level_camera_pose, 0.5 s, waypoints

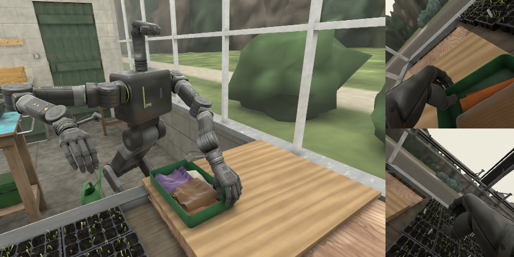R -297 321 562, 37 82 -44, 52 -57 -64, 30, tips 15 24 124, 21 69 126, 4 69 126, -12 70 122, -27 72 109. L 97 556 697, 4 100 -6, -55 7 83, 21, tips 15 -28 124, 21 -64 125, 4 -65 125, -13 -66 121, -28 -67 109. Base. Camera 1379, -1 36 93, 100 4 0
R426580391537582456552443436030t500500500i500500500m500500500r500500500l500500500 L524639424504600494445507583021t500500500i500500500m500500500r500500500l500500500 B500500500

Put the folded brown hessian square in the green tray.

R426580391537582456552442436030 L524639424504600494445507583007t500494500i500510500m500510500r500510500l501510500
